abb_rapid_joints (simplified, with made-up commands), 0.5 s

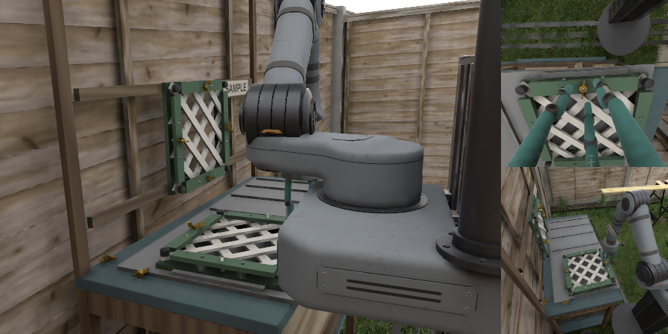R joints 16 70 40 123 -6 20 -127, 231 -358 91, 0 0 -100, -59 81 0, 50. Torso joints 863. Base. Camera 27 612 476, 32 -92 -22, -94 -33 -1
MoveAbsJ [16.5,69.5,39.9,123.0,-5.8,19.6,-126.5], v10, fine, tool0;
g_MoveTo 49.8;
Set_torso [863.4];
Set_base [0.0,0.0,0.0];

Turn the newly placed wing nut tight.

MoveAbsJ [16.0,70.2,43.3,122.0,-5.1,16.9,-137.5], v40, fine, tool0;
g_MoveTo 34.9;
Set_torso [861.6];
Set_base [0.0,-0.1,0.0];
